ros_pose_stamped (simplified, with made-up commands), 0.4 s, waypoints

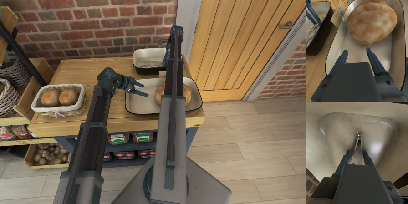R 550 -818 21, 17 17 -97, -70 71 0, 40. L 436 -477 86, -27 -66 -70, -89 45 -9, 60. Camera 12 -61 710, 41 -48 -78, -76 -65 0
right_pose: {position: {x: 0.5503, y: -0.8182, z: 0.0209}, orientation: {x: -0.377, y: 0.918, z: 0.048, w: 0.112}}
right_gripper: {position: 0.0404}
left_pose: {position: {x: 0.4361, y: -0.4767, z: 0.0863}, orientation: {x: 0.466, y: -0.795, z: 0.237, w: 0.307}}
left_gripper: {position: 0.0600}

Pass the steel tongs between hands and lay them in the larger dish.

right_pose: {position: {x: 0.5499, y: -0.8176, z: 0.0211}, orientation: {x: -0.376, y: 0.918, z: 0.049, w: 0.112}}
right_gripper: {position: 0.0004}
left_pose: {position: {x: 0.4363, y: -0.4767, z: 0.0865}, orientation: {x: 0.466, y: -0.795, z: 0.237, w: 0.306}}
